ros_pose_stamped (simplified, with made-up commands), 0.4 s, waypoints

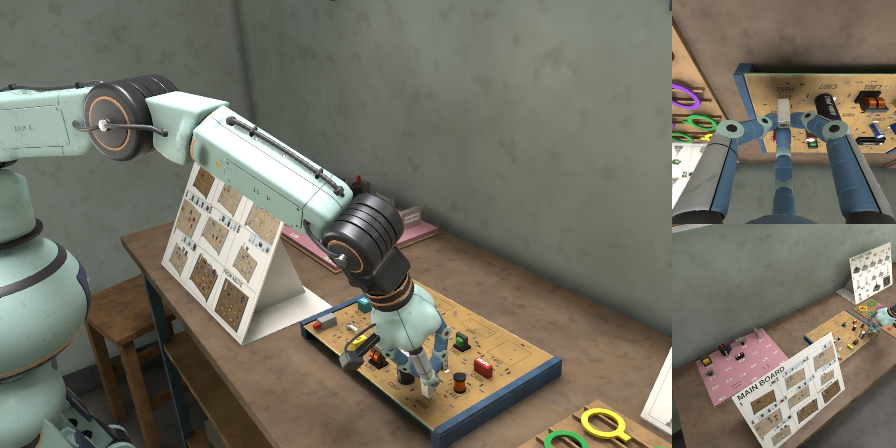R 442 -591 82, 36 1 -93, 43 89 17, 8, tips 0 -14 147, 13 7 147, -6 3 143. Base. Camera 5 -1162 626, 44 80 -40, 85 -52 -9
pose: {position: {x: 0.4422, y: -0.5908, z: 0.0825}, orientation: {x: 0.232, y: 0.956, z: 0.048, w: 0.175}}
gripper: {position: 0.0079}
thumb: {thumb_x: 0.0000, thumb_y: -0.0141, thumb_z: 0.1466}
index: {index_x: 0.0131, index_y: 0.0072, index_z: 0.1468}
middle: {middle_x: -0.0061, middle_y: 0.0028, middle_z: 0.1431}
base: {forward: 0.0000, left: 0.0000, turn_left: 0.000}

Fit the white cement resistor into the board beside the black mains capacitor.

pose: {position: {x: 0.4439, y: -0.5918, z: 0.0805}, orientation: {x: 0.234, y: 0.956, z: 0.055, w: 0.165}}
gripper: {position: 0.0000}
thumb: {thumb_x: 0.0000, thumb_y: -0.0067, thumb_z: 0.1433}
index: {index_x: 0.0067, index_y: -0.0022, index_z: 0.1419}
middle: {middle_x: -0.0048, middle_y: 0.0014, middle_z: 0.1421}
base: {forward: 0.0000, left: 0.0004, turn_left: 0.000}
